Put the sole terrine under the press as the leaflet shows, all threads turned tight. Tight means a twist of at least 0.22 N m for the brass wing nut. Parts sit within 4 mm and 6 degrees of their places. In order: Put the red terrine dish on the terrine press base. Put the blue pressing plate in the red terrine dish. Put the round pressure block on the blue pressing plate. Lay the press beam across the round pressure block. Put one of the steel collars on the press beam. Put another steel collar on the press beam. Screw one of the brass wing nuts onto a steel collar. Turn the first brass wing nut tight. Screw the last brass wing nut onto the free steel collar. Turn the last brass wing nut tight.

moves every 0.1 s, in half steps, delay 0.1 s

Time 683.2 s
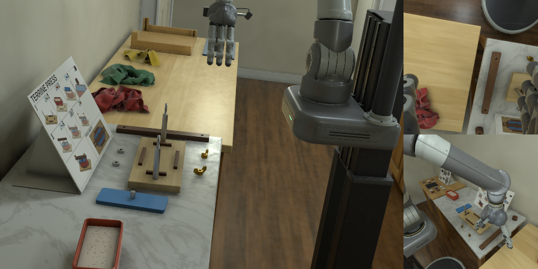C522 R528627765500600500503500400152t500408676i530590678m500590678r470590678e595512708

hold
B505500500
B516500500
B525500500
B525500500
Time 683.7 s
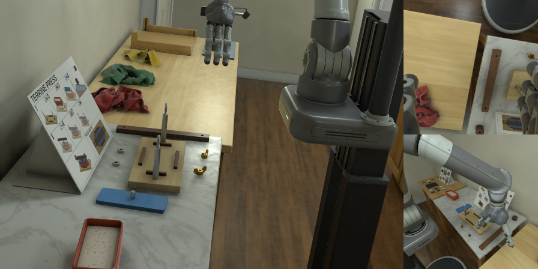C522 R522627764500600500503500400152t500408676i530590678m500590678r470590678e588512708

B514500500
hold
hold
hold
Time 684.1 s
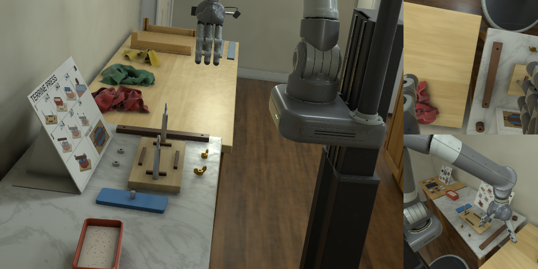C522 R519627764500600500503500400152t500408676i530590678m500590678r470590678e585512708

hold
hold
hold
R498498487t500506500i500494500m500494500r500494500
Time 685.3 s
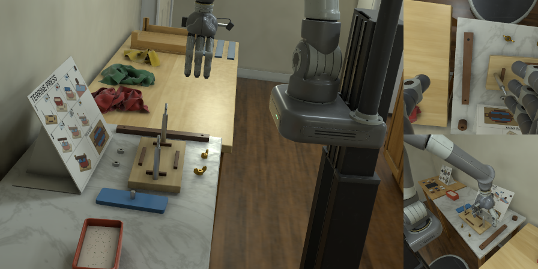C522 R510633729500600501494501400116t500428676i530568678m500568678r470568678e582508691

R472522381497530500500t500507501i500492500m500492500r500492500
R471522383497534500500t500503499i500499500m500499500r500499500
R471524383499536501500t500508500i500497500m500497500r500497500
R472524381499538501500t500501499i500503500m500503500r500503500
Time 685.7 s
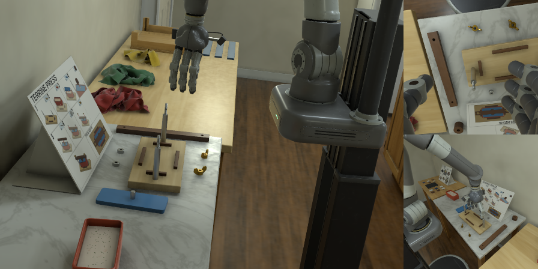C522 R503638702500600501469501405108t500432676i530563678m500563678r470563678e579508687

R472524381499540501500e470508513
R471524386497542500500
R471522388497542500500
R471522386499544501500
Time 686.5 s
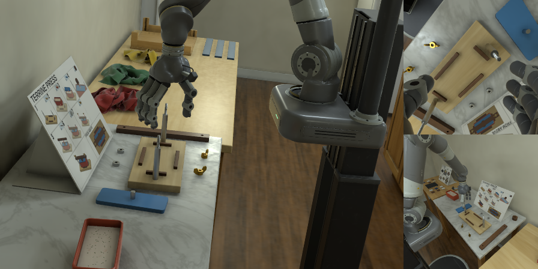C522 R490649650501600501416501446110t500432676i530566678m500565678r470565678e555515686

R472522381499542501500
R472522381499538501500
R472524381499536501500
R471524383499534501500e441540442
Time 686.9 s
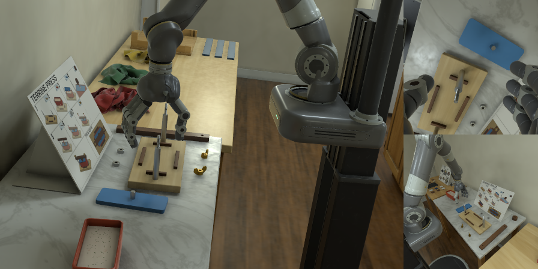C522 R484654623501600501403501474110t500432676i530566678m500565678r470565678e540522674

R471524383499532501500e445544438
R472524381497528503500e452546433
R473522383499522504500
R472522384499512501500
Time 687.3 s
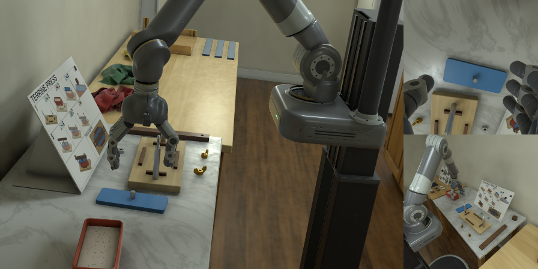C522 R478660596501600501400501496110t500432676i530566678m500566678r470565678e528533658

R471522383499504501500
R471524383
R472524381
R471524383
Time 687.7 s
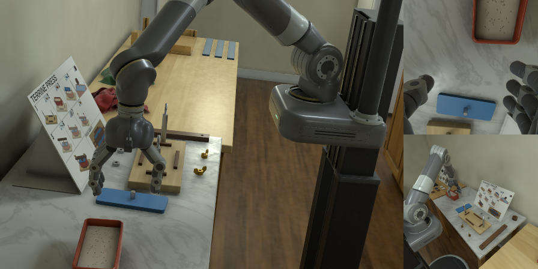C522 R471665570501600501400501498110t500432676i530566678m500566678r470565678e521548640

R471522386e485586420
R473520395
R476518409
R480514426
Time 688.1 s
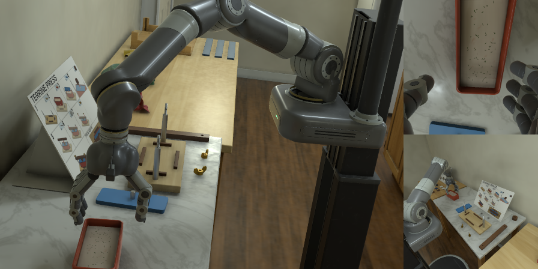C522 R466670546501600501400501498110t500432676i530566678m500566678r470565678e520569621

R484512443
R488510465
R492510485
R496506496
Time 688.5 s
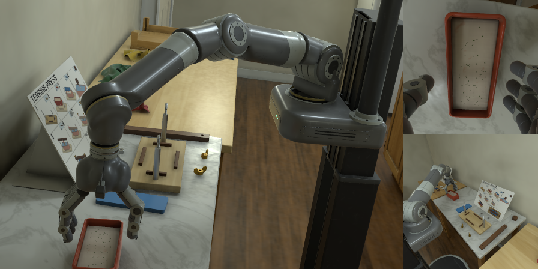C522 R463673537500600501400500497110t500432676i530566678m500566678r470566678e521580613

hold
hold
hold
R501516501t500503500i500498500m500498500r500498500
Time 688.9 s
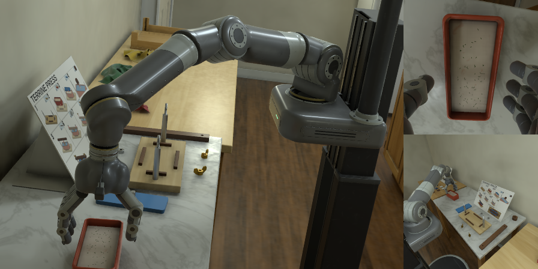C522 R463673537500600500400500497110t500432676i530566678m500566678r470566678e521580613

R501532501t500506500i500495500m500495500r500495500
R500542503
R499540501i500495500m500495500r500495500
R501534501i500495500m500495500r500495500
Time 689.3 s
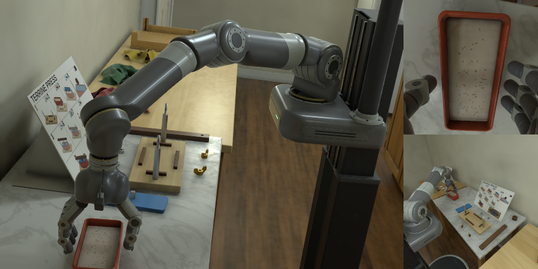C522 R463681537500600500400500497100t500437676i530561678m500561678r470561678e521584613

R500524500i500495500m500495500r500495500
R500512500t500502500i500495500m500495500r500495500
Rt500504500i500495500m500495500r500495500
Rt500504500i500495500m500495500r500495500
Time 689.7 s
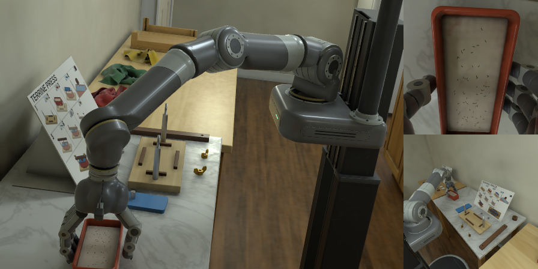C522 R463685537500600500400500497094t500439676i530555678m500555678r470556678e520586612

Rt500504500i500499500m500499500r500499500
Rt500504500r500501500
Rt500504500i500501500m500501500r500501500
Rt500504500
Rt500505500
Rt500501500
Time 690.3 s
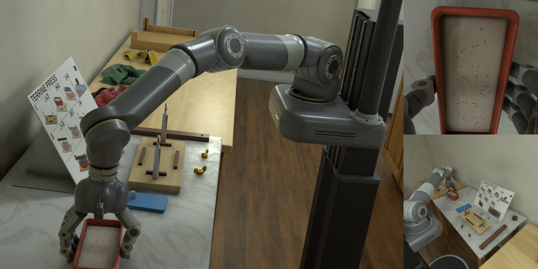C522 R463685537500600500400500497087t500445676i530555678m500555678r470556678e520586612

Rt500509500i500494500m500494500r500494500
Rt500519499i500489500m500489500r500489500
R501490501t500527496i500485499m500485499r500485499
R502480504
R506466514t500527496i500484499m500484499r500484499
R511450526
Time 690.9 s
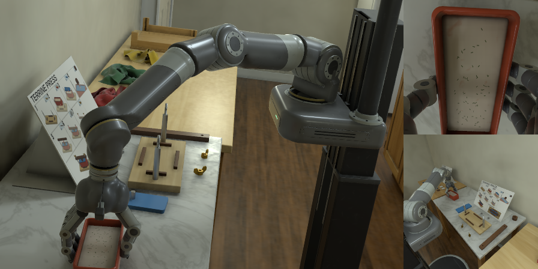C522 R464683538500600501400500497084t500447676i530554678m500554678r470554678e520582614

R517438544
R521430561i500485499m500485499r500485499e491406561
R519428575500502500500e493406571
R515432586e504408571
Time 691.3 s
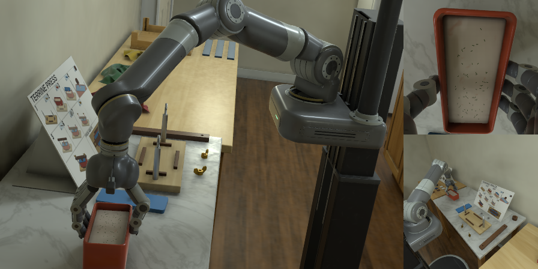C522 R468671551499600500400499498084t500446676i530554678m500554678r470554678e519562627

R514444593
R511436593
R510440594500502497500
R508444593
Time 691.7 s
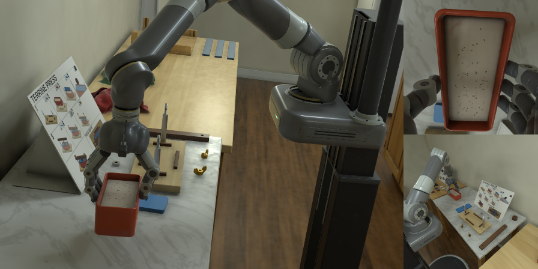C522 R470660572499600499400499499084t500446676i530554678m500554678r470554678e522544643

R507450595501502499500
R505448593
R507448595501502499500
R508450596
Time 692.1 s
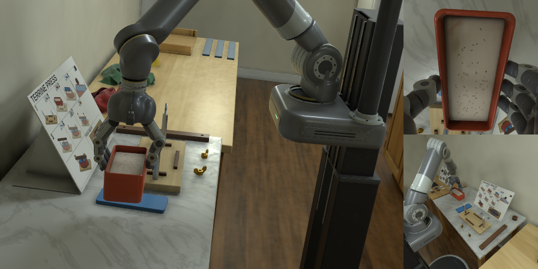C522 R472650593499600499400499500084t500446676i530554678m500554678r470554678e530532657

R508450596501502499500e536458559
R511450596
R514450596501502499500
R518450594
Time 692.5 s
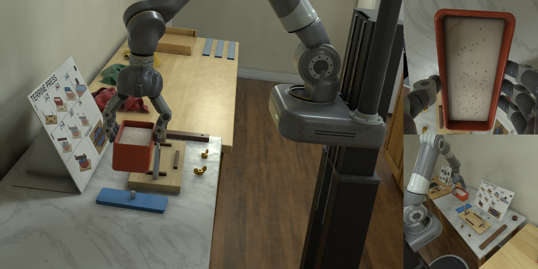C522 R475641614500600500400500501084t500446676i530554678m500554678r470554678e540522670

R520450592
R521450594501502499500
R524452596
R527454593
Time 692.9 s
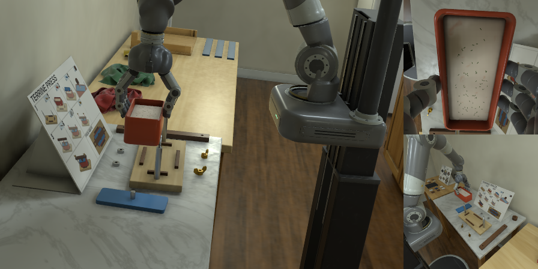C522 R479632635500600500400500502084t500446676i530554678m500554678r470554678e555514677

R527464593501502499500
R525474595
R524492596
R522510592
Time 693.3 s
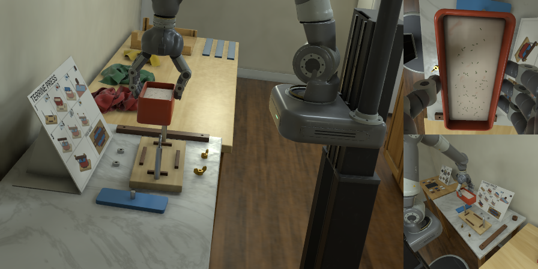C522 R485629656500600500400500503084t500446676i530554678m500554678r470554678e568509679

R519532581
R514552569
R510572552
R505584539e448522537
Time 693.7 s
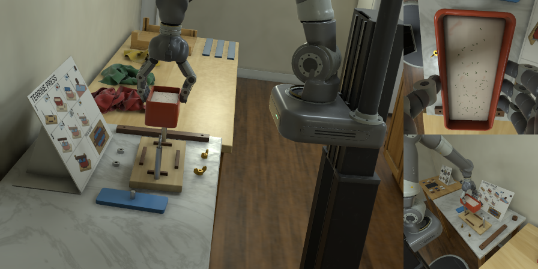C522 R489642672500600500400500503084t500446676i530554678m500554678r470554678e565510683

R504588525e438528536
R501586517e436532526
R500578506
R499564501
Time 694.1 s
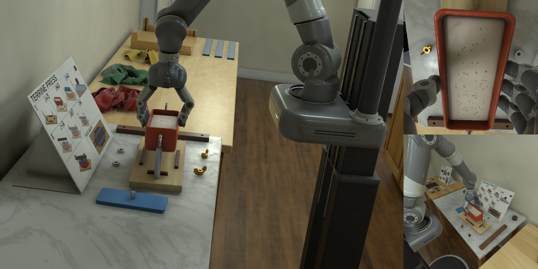C522 R489663676501600500400501503084t500446676i530554678m500554678r470554678e550518690

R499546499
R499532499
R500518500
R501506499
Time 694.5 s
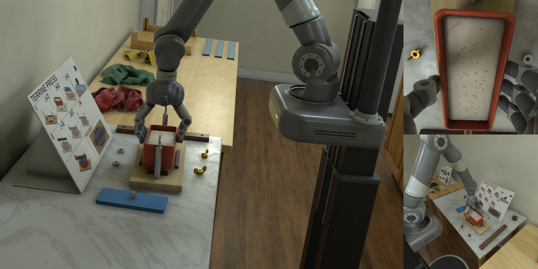C522 R488673676501600500400501503084t500446676i530553678m500554678r470554678e542522691

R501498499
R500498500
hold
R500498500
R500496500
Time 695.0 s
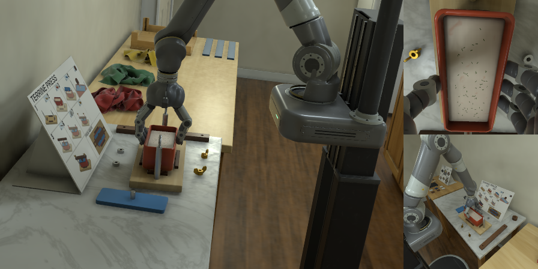C522 R489673676500600501400500503084t500446676i530553678m500554678r470553678e542522691

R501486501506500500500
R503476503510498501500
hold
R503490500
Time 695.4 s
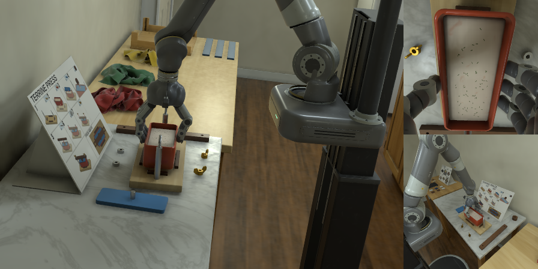C522 R489671677499600505400499502084t500446676i530553678m500554678r470554678e544520688

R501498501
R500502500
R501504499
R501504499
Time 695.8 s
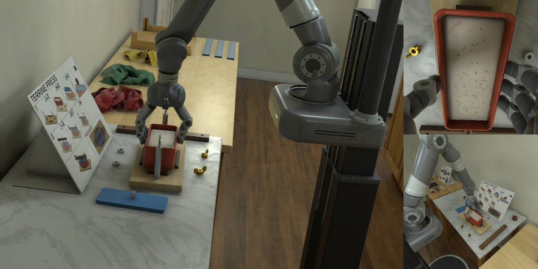C522 R489673677499600505400499502084t500446676i530553678m500554678r470554678e542521688

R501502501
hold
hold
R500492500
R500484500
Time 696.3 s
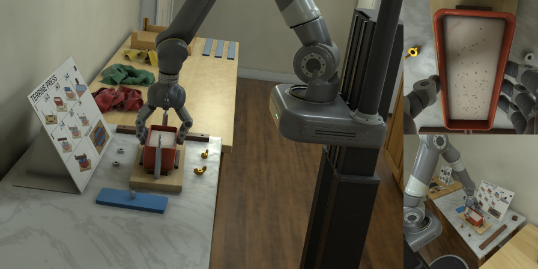C522 R489673677499600504400499502084t500446676i530553678m500554678r470554678e543521688

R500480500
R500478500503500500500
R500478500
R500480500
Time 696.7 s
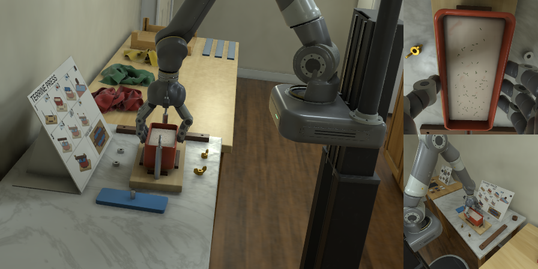C522 R489671677499600506400499502084t500446676i530554678m500554678r470554678e544520687

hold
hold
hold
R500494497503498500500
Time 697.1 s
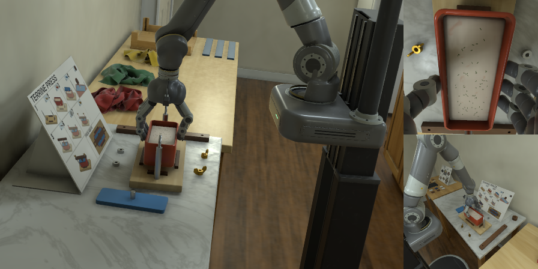C522 R489670677499600506400499502084t500446676i530554678m500554678r470554678e545520687

R500496497504498501500
R501502499
R503506500
R501508501
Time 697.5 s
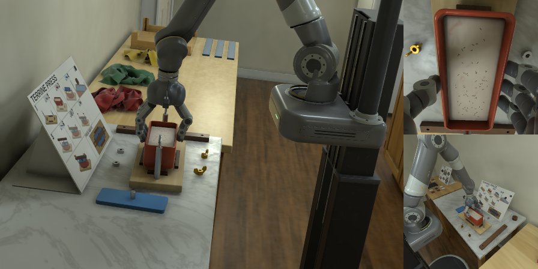C522 R489672677499600508400499501084t500446676i530554678m500554678r470554678e543521686

R500504500
R501500499
hold
hold
